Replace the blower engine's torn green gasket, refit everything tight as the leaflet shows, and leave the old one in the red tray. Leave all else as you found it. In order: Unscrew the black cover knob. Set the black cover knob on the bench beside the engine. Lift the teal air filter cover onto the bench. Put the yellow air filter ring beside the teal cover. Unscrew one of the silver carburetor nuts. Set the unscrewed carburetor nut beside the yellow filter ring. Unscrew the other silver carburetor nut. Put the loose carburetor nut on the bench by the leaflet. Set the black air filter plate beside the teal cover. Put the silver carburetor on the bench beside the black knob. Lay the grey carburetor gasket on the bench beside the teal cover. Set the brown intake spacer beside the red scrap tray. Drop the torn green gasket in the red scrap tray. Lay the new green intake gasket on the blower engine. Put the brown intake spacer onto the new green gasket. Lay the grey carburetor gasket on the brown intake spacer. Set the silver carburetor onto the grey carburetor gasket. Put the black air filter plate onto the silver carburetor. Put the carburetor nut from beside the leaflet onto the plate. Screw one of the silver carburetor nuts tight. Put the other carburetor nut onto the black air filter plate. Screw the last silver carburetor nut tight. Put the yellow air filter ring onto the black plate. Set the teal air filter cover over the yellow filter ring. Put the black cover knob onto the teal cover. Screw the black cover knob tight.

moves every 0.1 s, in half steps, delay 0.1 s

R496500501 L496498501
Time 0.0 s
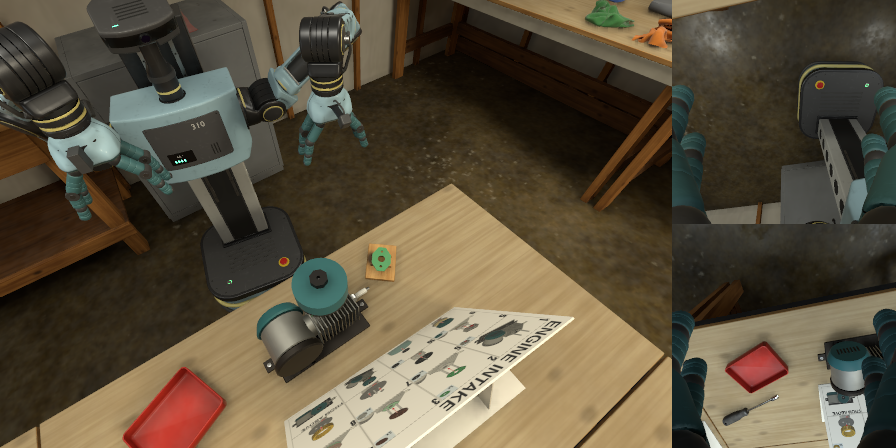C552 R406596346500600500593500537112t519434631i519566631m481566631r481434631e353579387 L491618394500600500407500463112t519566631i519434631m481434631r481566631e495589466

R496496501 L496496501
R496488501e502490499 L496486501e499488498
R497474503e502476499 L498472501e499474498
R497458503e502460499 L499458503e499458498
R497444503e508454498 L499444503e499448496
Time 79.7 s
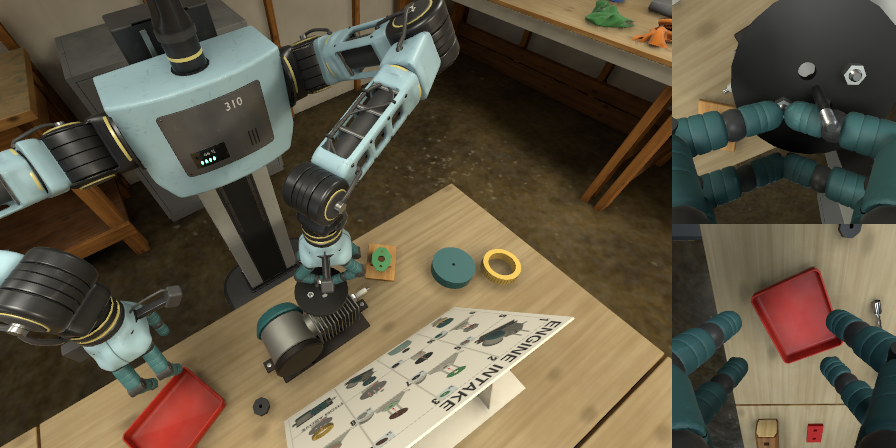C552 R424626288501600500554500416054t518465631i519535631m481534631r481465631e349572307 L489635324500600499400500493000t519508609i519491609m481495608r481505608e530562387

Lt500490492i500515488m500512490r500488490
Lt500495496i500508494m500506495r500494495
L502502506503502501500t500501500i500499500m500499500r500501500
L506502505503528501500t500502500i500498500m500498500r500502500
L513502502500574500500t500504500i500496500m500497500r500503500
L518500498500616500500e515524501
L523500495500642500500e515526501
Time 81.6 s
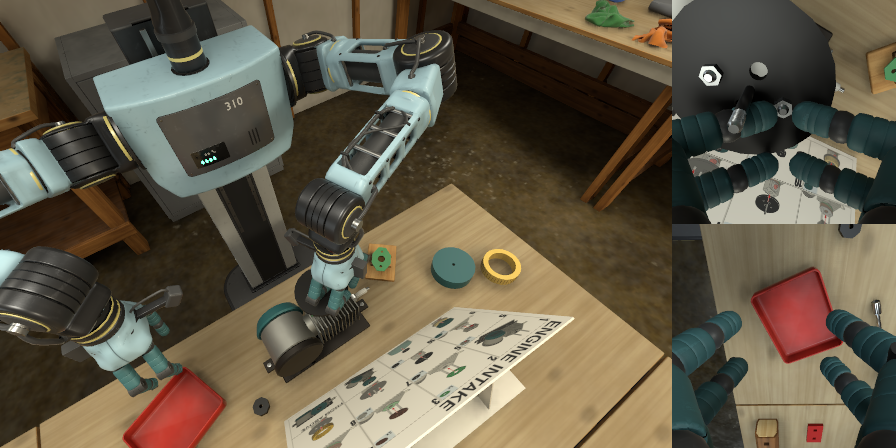C552 R424626288501600500554500416054t518465631i519535631m481534631r481465631e349572307 L494635318500600500550500586007t519512609i519489609m481489609r481511609e532572383

Lt500495500i500505500m500505500r500495500
L499500504498492501500
L501500510498458501500t500495500i500505500m500505500r500495500
L505500515498420501500t500500499i500501499m500500499r500499499
L504502520500390500500t500498498i500504497m500503497r500497497e506488513
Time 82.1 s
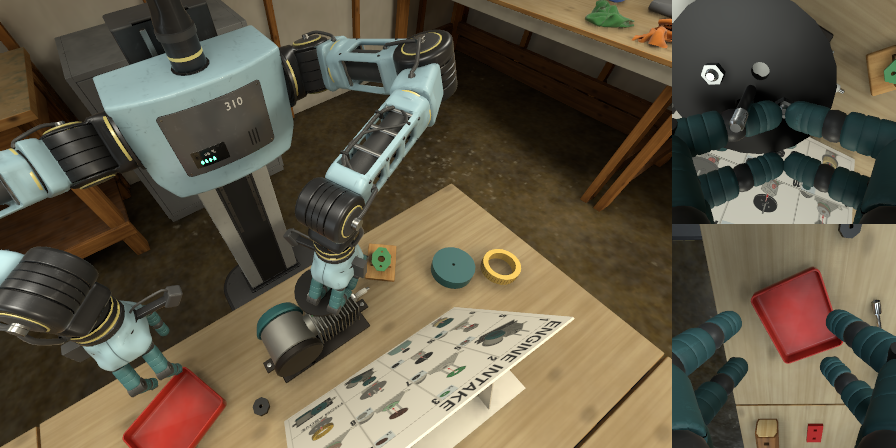C552 R423626288501600500554500416054t518465631i519535631m481534631r481465631e349572307 L494635318500600500545500589000t519508609i519491609m481493609r481507609e532572384

L503502522500378500500t500496497i500506496m500505496r500495496e504482513
L499500523500374500500i500507496m500506496r500494496e502478512
L495500525500374500500e501482510
L492500521503372501500t500495497i500508495m500506496r500494496e498482507
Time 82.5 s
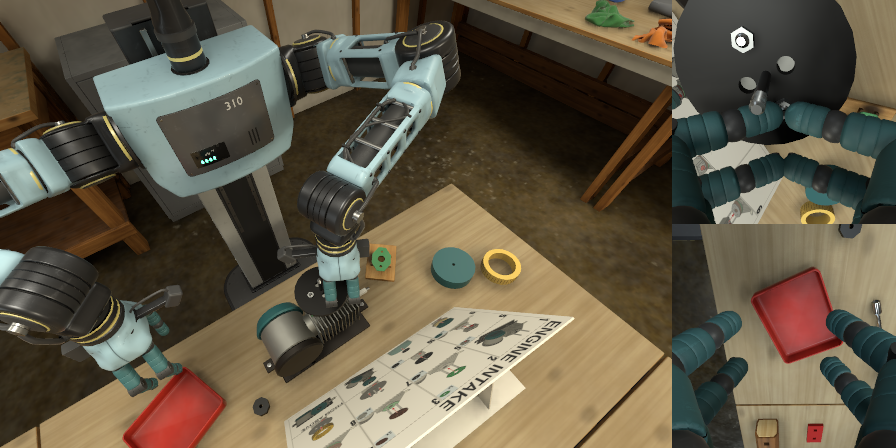C552 R423626288501600500554500416054t518465631i519535631m481534631r481465631e349572307 L494635321500600499483501598000t519508609i519491609m481494608r481506608e533569386

L490500520501372502500e495480506
L487500519500372500500t500494497i500509494m500507496r500493496e492478502
L484500516500374500500e489478499
L483500512502374499500t500494496i500510493m500508495r500492495e486478496
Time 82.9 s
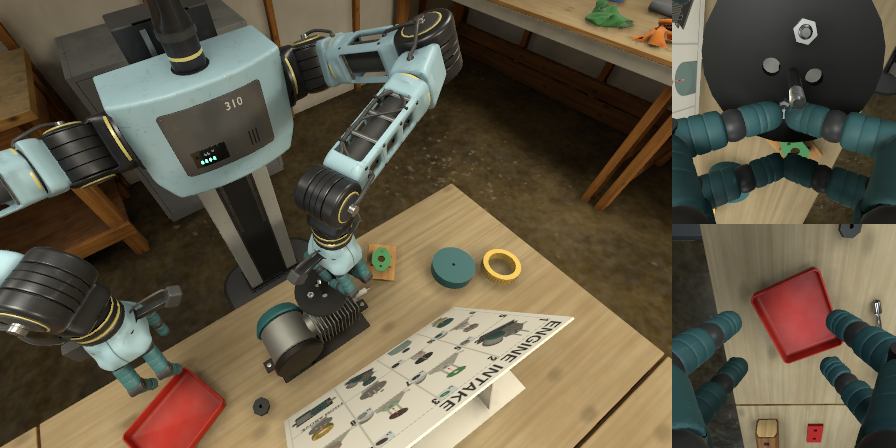C552 R423626288501600500554500416054t518465631i519535631m481534631r481465631e349572307 L492635323500600499422500562000t519508609i519491609m481494608r481506608e533566387

L482500510501380502500t500493495i500511492m500508494r500492494e484478495
L487500506500412500500m500509493r500491493e488486495
Lt500493494i500512490m500509492r500491492e492494496
L497500505500482500500
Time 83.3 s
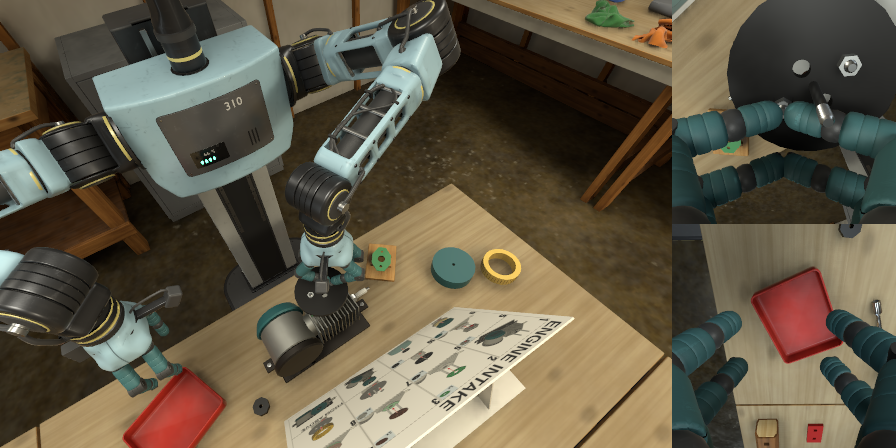C552 R423626288501600500554500416054t518465631i519535631m481534631r481465631e349572307 L489635324500600499400500501000t519508609i519491609m481495608r481505608e531562387

Lt500492494i500513490m500510492r500490492
hold
Lt500491493i500514489m500511491r500489491
Lt500495497i500508495m500506496r500494496
L502500506t500501500i500500499m500499500r500501500
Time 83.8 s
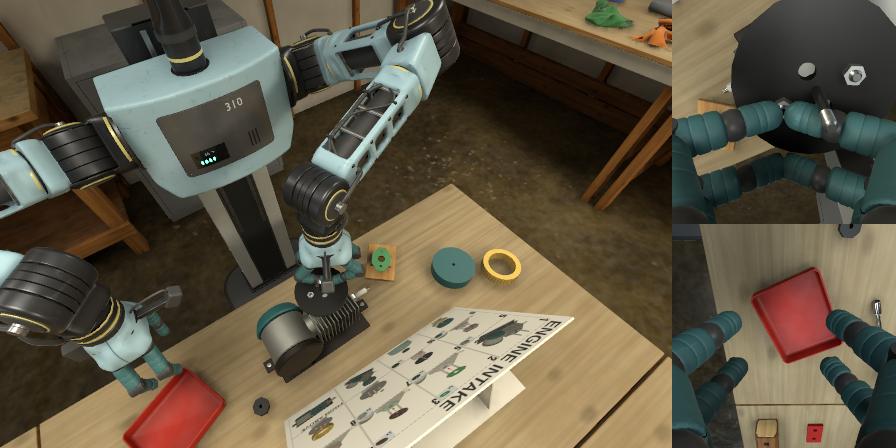C552 R424626288501600500554500416054t518465631i519535631m481534631r481465631e349572307 L489635324500600499400500493000t519508609i519491609m481495608r481505608e530562387

L506500505500528500500t500502500i500498500m500498500r500502500
L512500505500574500500t500504500i500496500m500497500r500503500
L518500498500616500500e516524503
L521500493500640500500t500502500i500498500m500497500r500503500e513524500
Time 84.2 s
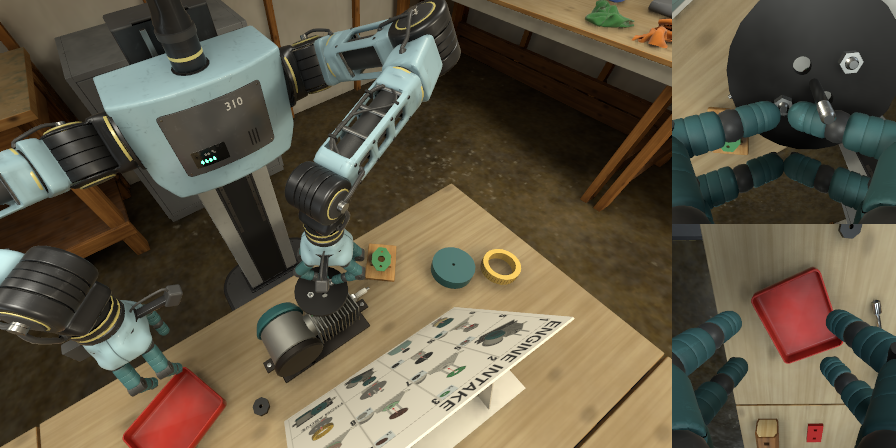C552 R424626288501600500554500416054t518465631i519535631m481534631r481465631e349572307 L490635325500600500401500515005t519511609i519489609m481492608r481508609e531563387

L522500489500650500500m500497500r500503500e510526497
L519500486500652500500e509528495
L514500483498652501500e505528490
L508500481498652501500e500524487
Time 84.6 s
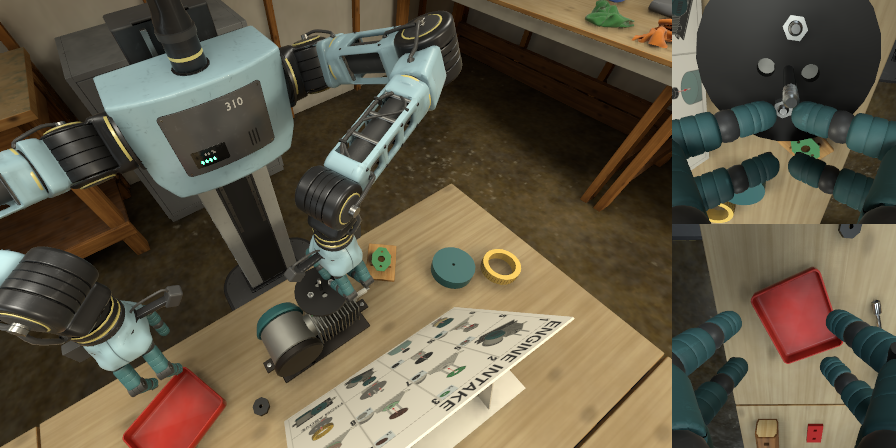C552 R424626288501600500554500416054t518465631i519535631m481534631r481465631e349572307 L493635323500600500444500583007t519512609i519488609m481489608r481511609e533567387

L504498480498652501500m500499501e497524484
L500500479500654500500e492522482
L496498482499628498500
L497500490500582500500
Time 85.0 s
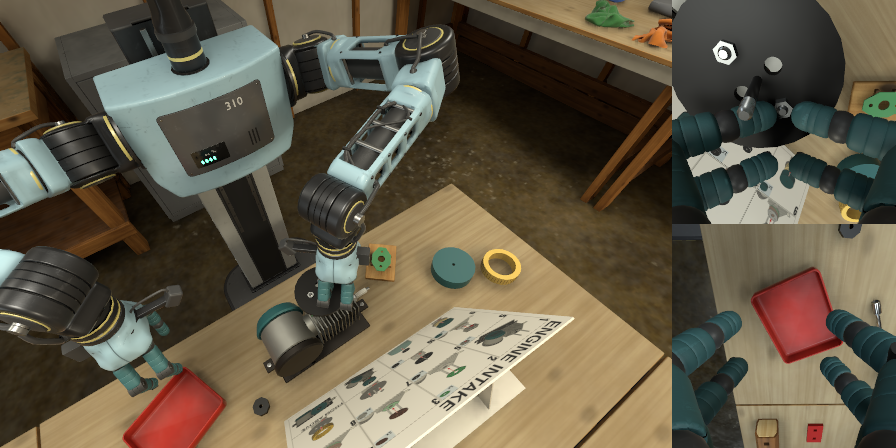C552 R424626288501600500554500416054t518465631i519535631m481534631r481465631e349572307 L494635319499600500527500596007t519512609i519488609m481489609r481511609e533571385

hold
hold
hold
Li500501500
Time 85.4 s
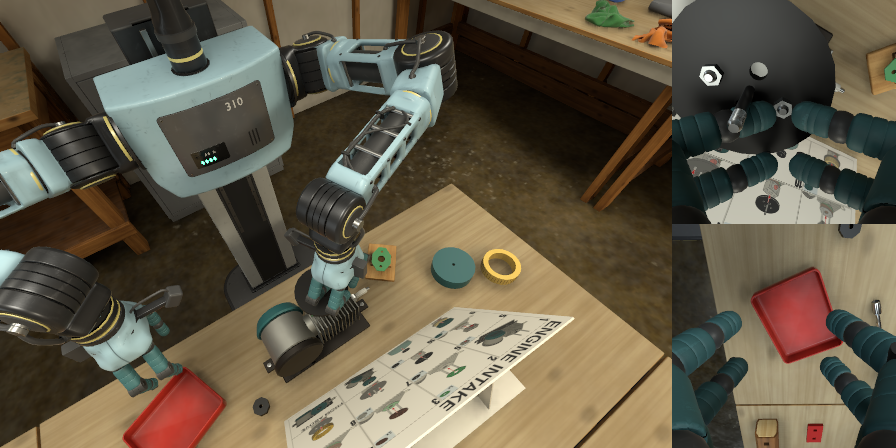C552 R424626288500600500554500416054t518465631i519535631m481534631r481465631e349572307 L494635318499600500550500587008t519512609i519488609m481488609r481511609e532572384

Lt500495500i500505500m500505500r500496501
hold
L499498504497492499500t500495500i500505500m500505500r500495500
L503500510497460499500t500499500i500501500
L503502516499420498500t500498498i500504497m500504497r500496497
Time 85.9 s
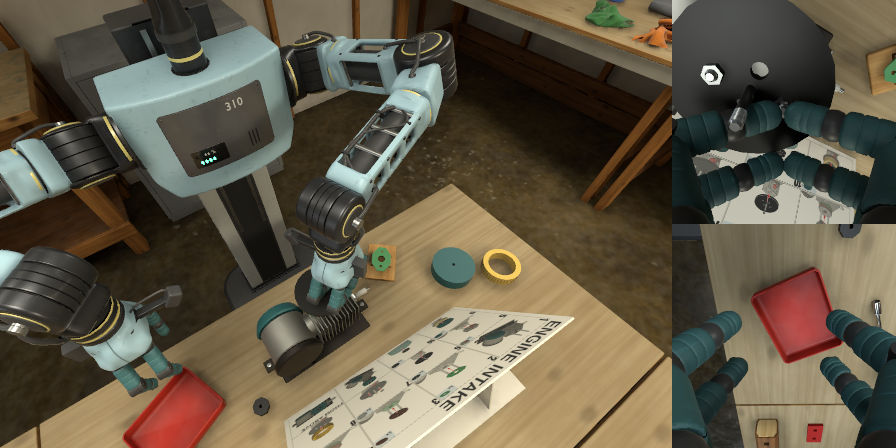C552 R424626288501600500554500416054t518465631i519535631m481534631r481465631e349572307 L494635318500600500548500588001t519508610i519491610m481493609r481507609e532572384

L504502520500390500500t500496497i500506496m500505496r500495496e506488513
L501502523500378500500i500507496m500506496r500495496e504482511
L499500523500374500500t500495497i500507496m500506496r500495496e502480512
L495500523500372500500i500508495m500506496r500494496e501482510
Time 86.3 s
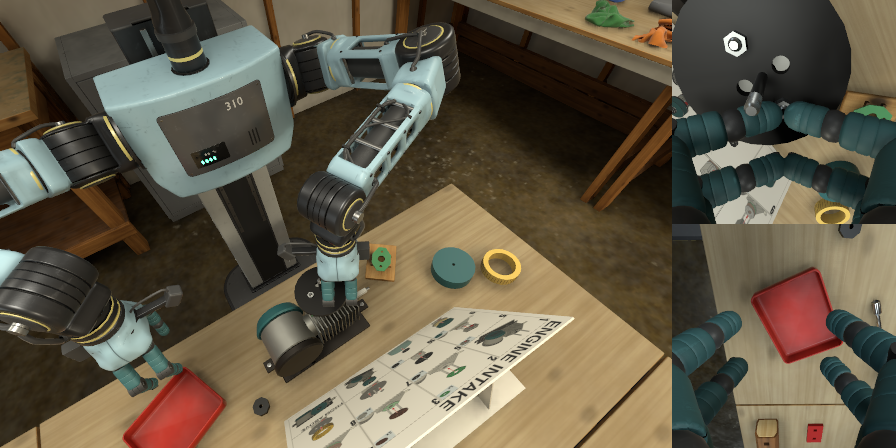C552 R424626288501600500554500416054t518465631i519535631m481534631r481465631e349572307 L494635320500600499492501600000t519508609i519491609m481494608r481506608e533570385

L492500521500372500500m500506495e498482507
L490502520500372500500t500494496i500509494m500507495r500493495e495480506
L486502517500372500500e492478502
L484502516501372502500t500493495i500510493m500508494r500492494e489478499
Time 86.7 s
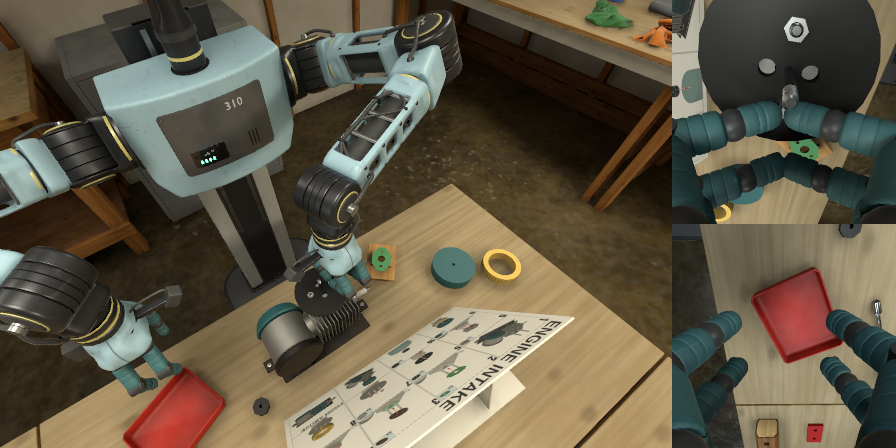C552 R423626288501600500554500416054t518465631i519535631m481534631r481465631e349572307 L492635323500600499428501569000t519508609i519491609m481495608r481506608e533567387

L483502512501374502500e486478496
L482502510501380502500i500512492m500509493r500491493
L487502506500414500500
L494502506500452500500t500492494i500513491m500510492r500490492
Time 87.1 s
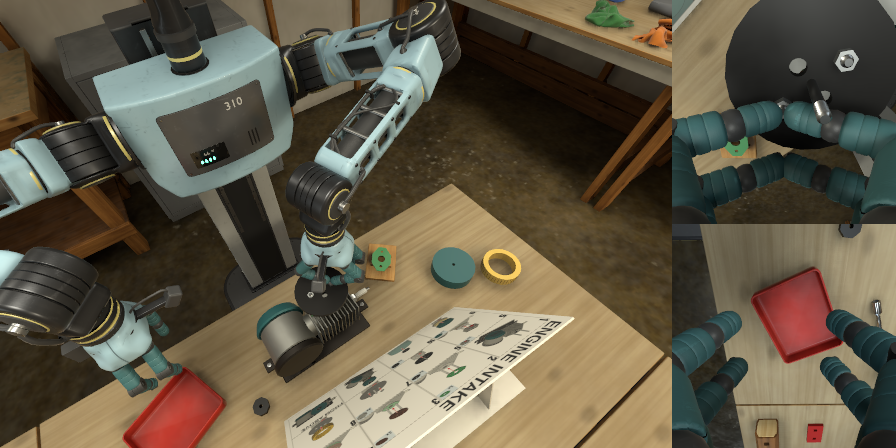C552 R423626288501600500554500416054t518465631i519535631m481534631r481465631e349572307 L490635324500600499400500507000t519508609i519491609m481495608r481506608e531563387

hold
Lt500491493i500514489m500511491r500489491
hold
hold
Lt500495496i500508494m500506495r500494495
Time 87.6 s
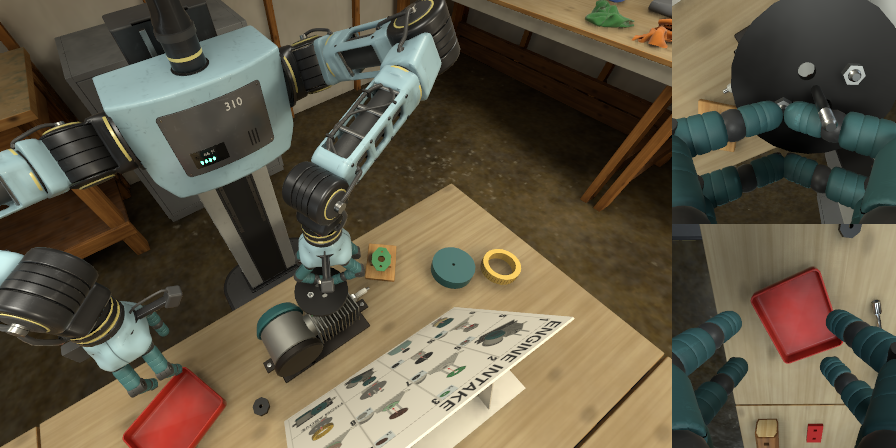C552 R423626288501600500554500416054t518465631i519535631m481534631r481465631e349572307 L489635324500600499400500493000t519508609i519491609m481495608r481505608e531562387

L502502506500508500500t500501500i500500501m500499500r500501500
L508502506502548499500t500502500i500498500m500498500r500502500
L516502503502596499500t500504500i500496500m500497500r500504500e511520501
L520500498500632500500e512526498
L522500491500648500500t500502500e513526500
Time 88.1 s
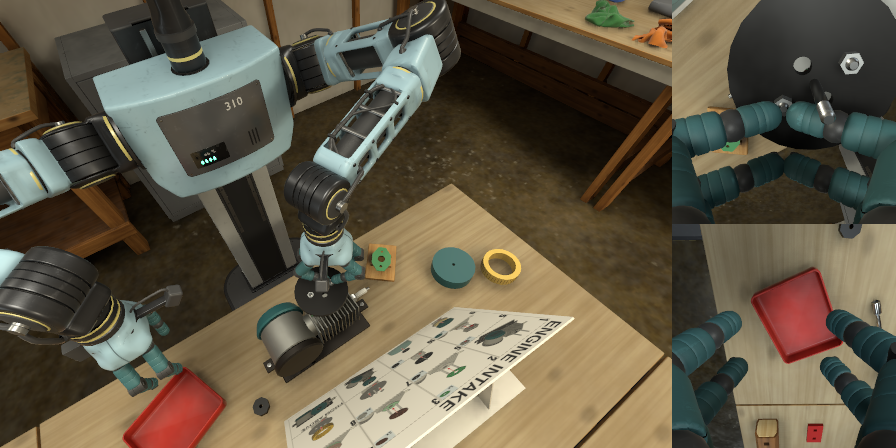C552 R424626288501600500554500416054t518465631i519535631m481534631r481465631e349572307 L490635325500600499401500514003t519510609i519490609m481493609r481508608e532563387

L519498486500652500500m500499500e511530496
L516500484500652500500i500501500m500498500r500501500e506528492
L511498482500652500500i500501500m500497500e503526489
L507500481500652500500r500501500e498524486
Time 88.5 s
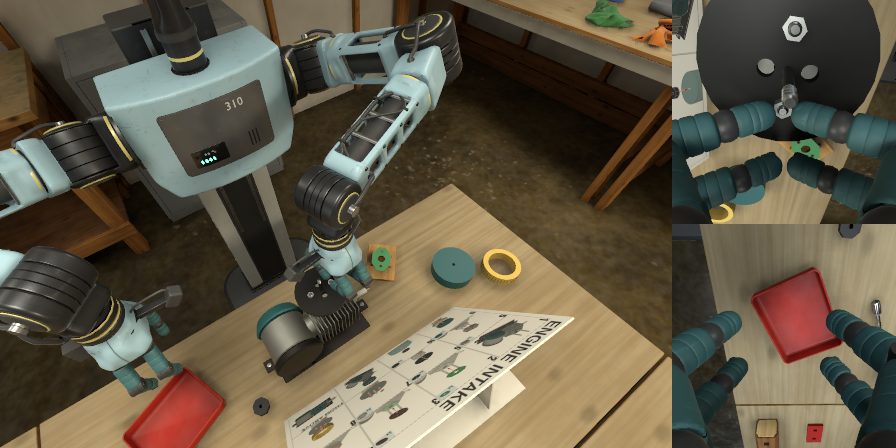C552 R424626288501600500554500416054t518465631i519535631m481534631r481465631e349572307 L493635323500600500444500583008t519512609i519488609m481491608r481510608e533568387

L502500479500654500500r500501501e495524483
L498500480500646500500m500499501e492522482
L498500486500606500500
L498498494
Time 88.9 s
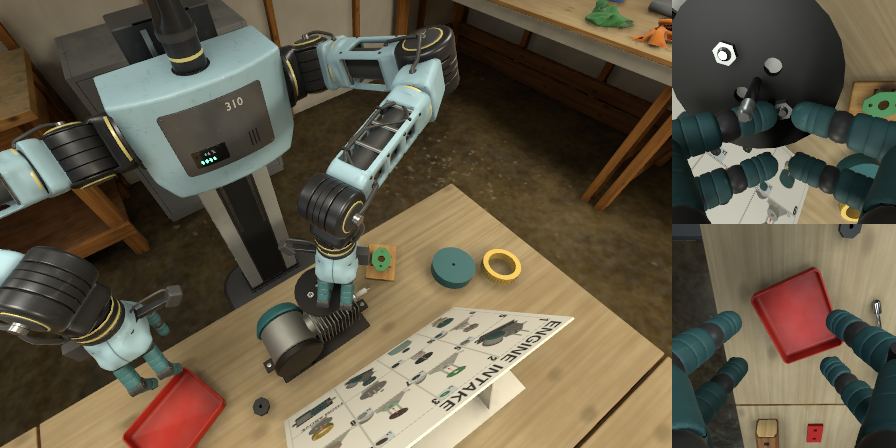C552 R424626288501600500554500416054t518465631i519535631m481534631r481465631e349572307 L494635319500600500526500596007t519512609i519488609m481489609r481511609e533571384

hold
L499498503498506501500
hold
hold
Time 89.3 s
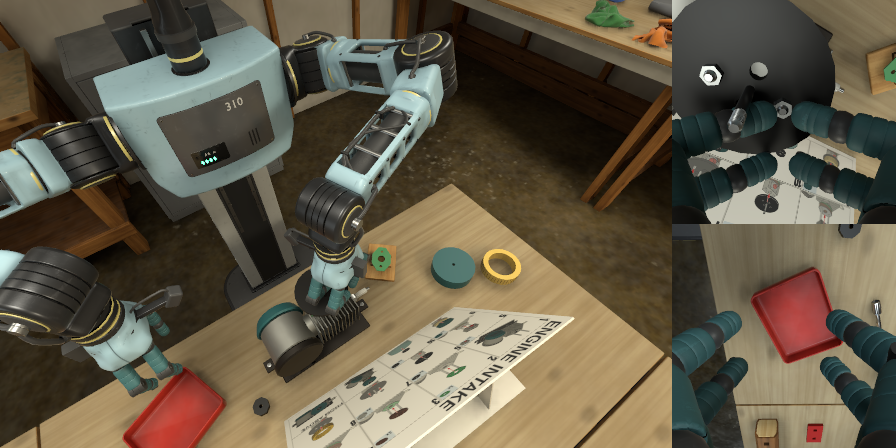C552 R424626288500600500554500416054t518465631i519535631m481534631r481465631e349572307 L494635318500600500550500587007t519512609i519488609m481488609r481511609e532572384

hold
Lt500495500i500505500m500505500r500495500
L501500504499490498500
L503500510499450498500t500495500i500505500m500505500r500495500
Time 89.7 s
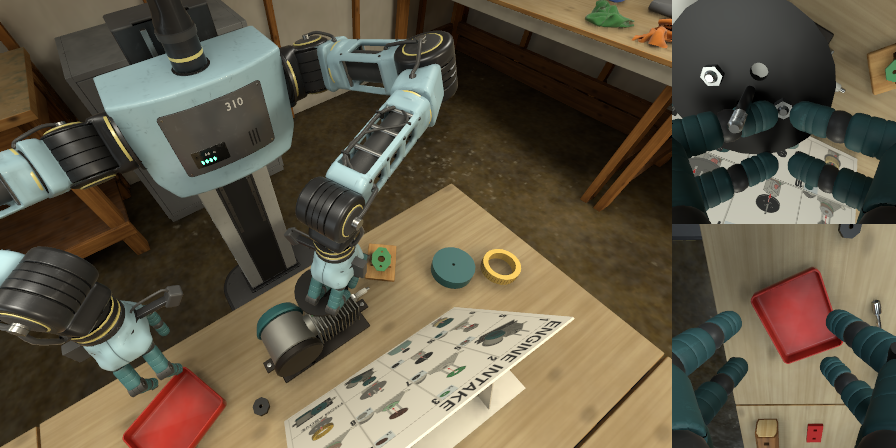C552 R424626288500600500554500416054t518465631i519535631m481534631r481465631e349572307 L493635318500600500550501587003t519509609i519490610m481490609r481509609e533572384

L504500518500404500500t500499500i500501499m500501499r500500499e506490511
L503502524500370500500t500498498i500504497m500504497r500497497e504482511
L500502527500354500500t500496497i500506496m500505496r500495496e504480513
L496500527500348500500m500506496e502478512
